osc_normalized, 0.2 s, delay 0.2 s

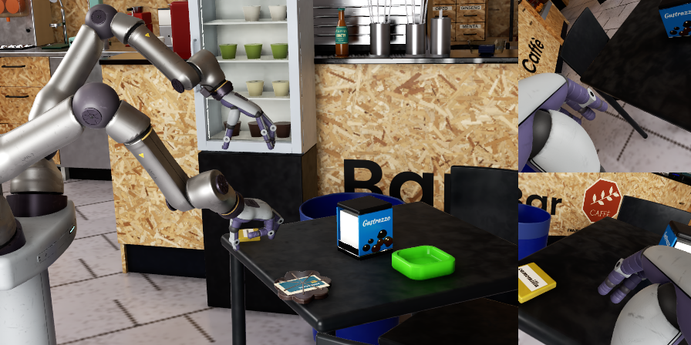R 623 -37 787, -7 41 -91, 82 54 18, 74, tips 16 6 137, 27 96 138, 6 97 138, -11 30 88. L 582 304 942, 0 0 -100, -100 0 0, 106, tips 17 12 136, 28 -115 137, 5 -116 138, -18 -116 134. Camera 844 -1877 1434, -10 96 -25, 99 10 -4

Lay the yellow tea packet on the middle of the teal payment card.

[-0.053, 0.209, 0.017, -0.203, 0.037, -0.156, -0.40, 0.000, 0.000, 0.000, 0.000, 0.000, 0.000, 0.000, 0.000, 0.000, 0.000, 0.000, 0.000, 0.000, 0.000, 0.000, 0.000, 0.000, 0.000, -1.00, 0.000, 0.000, 0.000, 0.000, 0.000, 0.000, 0.000, 0.000, 0.000, 0.000, 0.000, 0.000]
